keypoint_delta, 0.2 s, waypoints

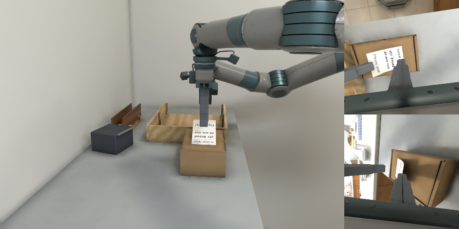R 109 277 980, -9 61 -78, 7 79 61, 0. L 96 260 884, 0 100 -1, -12 -1 -99, 0. Base. Camera 415, 0 26 97, 100 1 0

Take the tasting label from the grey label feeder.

R501527508500500500500500500 L503518517499500496500500505 B500500500
